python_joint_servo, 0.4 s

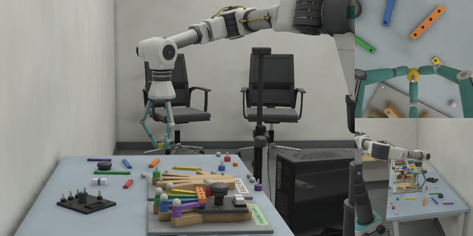R joints 102 102 -116 103 -97 77 36, 318 -547 88, 0 -1 -100, -83 56 0, 18, tips 0 -16 199, 13 7 199, -14 7 199. Torso joints 386. Base. Camera 1352 867 458, -60 -78 -16, -79 61 0
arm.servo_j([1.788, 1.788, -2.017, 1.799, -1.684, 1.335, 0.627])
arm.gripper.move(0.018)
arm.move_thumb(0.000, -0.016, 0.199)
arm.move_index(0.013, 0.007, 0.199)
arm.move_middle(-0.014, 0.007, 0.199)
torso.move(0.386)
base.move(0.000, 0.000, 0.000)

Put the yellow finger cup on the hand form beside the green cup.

arm.servo_j([1.737, 1.553, -2.024, 1.864, -1.666, 1.279, 0.916])
arm.gripper.move(0.003)
arm.move_thumb(0.000, -0.012, 0.198)
arm.move_index(0.007, 0.004, 0.197)
arm.move_middle(-0.008, 0.003, 0.197)
